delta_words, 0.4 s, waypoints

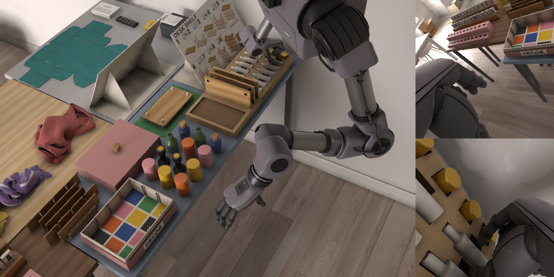R 187 1324 1635, 37 91 -20, 58 -5 81, 14, tips 15 26 124, 22 67 125, 5 44 74, -11 40 66, -27 37 60. L -7 1055 671, 8 100 -5, 97 -7 23, 96, tips 15 12 123, 26 -105 124, 5 -106 125, -16 -106 122, -40 -102 103. Base. Camera 1377, -7 75 66, 100 9 0

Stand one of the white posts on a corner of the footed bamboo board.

R down 14 tipaway 0 open 1t500500500i500500500m500500500r500500500l500500500 L right 0t500500500 B500500500
